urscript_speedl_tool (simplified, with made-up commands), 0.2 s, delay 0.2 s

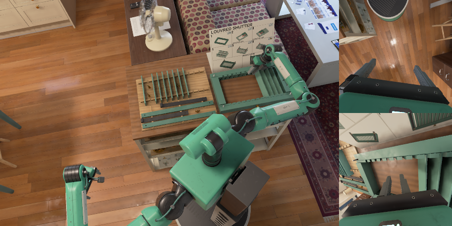R 392 1414 1005, -46 89 -9, 87 46 14, 24. L -487 1230 273, 0 100 0, -30 0 -95, 110. Base. Camera 1504, -9 88 46, 100 10 0

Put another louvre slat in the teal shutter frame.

right: speedl(in_tool([0.057, -0.234, 0.092, -0.30, 0.00, 0.00]), a=5)
right: rq_move(199)
left: speedl(in_tool([0.000, 0.000, 0.000, 0.00, 0.00, 0.00]), a=5)
left: rq_move(0)
set_base([0.000, 0.000, 0.00])
